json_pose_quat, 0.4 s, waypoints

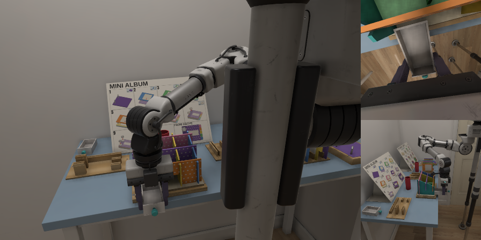R 370 319 37, -1 0 -100, 14 -99 0, 53. Base. Camera -127 257 443, 94 -4 -34, -6 -100 -5
{"arm": {"position": [0.370, 0.319, 0.037], "rotation": [0.001, 0.997, 0.072, -0.007], "gripper": 0.053}, "base": [0.000, 0.000, 0.000]}

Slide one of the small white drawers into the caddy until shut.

{"arm": {"position": [0.377, 0.323, 0.037], "gripper": 0.051}}
